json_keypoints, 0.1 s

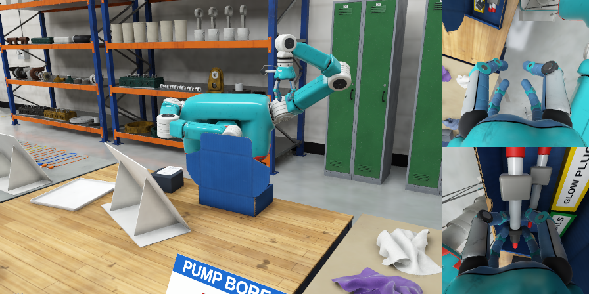R 370 90 881, -21 1 -98, 43 -90 -10, 26, tips 0 -18 122, 17 0 123, 0 21 122, -22 0 122. L 303 288 1224, -1 0 -100, -70 -71 1, 36, tips 0 25 123, 25 0 123, 0 -24 123, -24 0 123. Base. Camera 1894 339 1454, -95 -19 -26, -19 98 -2
{"right": {"points": [395.1, 88.7, 997.8, 359.9, 110.2, 882.8, 379.6, 69.3, 878.2], "thumb": [0.0, -18.0, 121.7], "index": [16.9, 0.0, 122.8], "middle": [0.0, 21.0, 121.7], "ring": [-22.5, 0.0, 122.2]}, "left": {"points": [304.1, 287.8, 1344.1, 283.2, 268.3, 1224.2, 322.6, 308.1, 1223.9], "thumb": [0.0, 25.0, 122.8], "index": [25.0, 0.0, 122.9], "middle": [0.0, -24.4, 122.7], "ring": [-24.5, 0.0, 123.2]}, "base": [0.0, 0.0, 0.000]}

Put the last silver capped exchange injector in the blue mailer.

{"right": {"points": [392.6, 89.4, 968.5, 360.9, 104.6, 852.8, 374.2, 77.0, 849.6], "thumb": [0.0, -8.1, 116.7], "index": [2.9, -4.0, 115.8], "middle": [0.0, 9.8, 117.5], "ring": [-8.5, -4.0, 116.2]}, "left": {"points": [303.4, 287.6, 1344.4, 282.5, 268.1, 1224.6, 322.0, 307.9, 1224.3], "index": [24.5, 0.0, 122.9], "middle": [0.0, -24.2, 122.6], "ring": [-24.2, 0.0, 123.2]}}
